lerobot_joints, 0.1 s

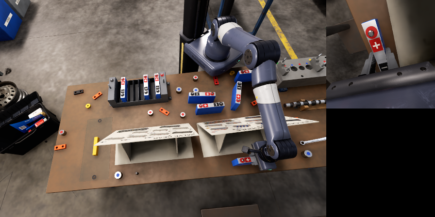R joints 28 71 34 0 75 91, 635 -307 936, 0 0 -100, -87 49 0, 26. Torso joints 578. Base. Camera 527 -678 1756, -39 21 -90, 58 81 -7
{"j1.pos": 28.1, "j2.pos": 71.1, "j3.pos": 34.2, "j4.pos": -0.1, "j5.pos": 74.7, "j6.pos": 91.4, "grip.pos": 24, "t1.pos": 577.8, "forward.pos": 0.0, "left.pos": 0.0, "turn_left.pos": 0.0}

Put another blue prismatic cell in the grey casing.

{"j1.pos": 28.1, "j2.pos": 68.5, "j3.pos": 33.2, "j4.pos": -0.1, "j5.pos": 78.1, "j6.pos": 91.4, "grip.pos": 0, "t1.pos": 578.2, "forward.pos": -0.1, "left.pos": 0.1, "turn_left.pos": 0.0}
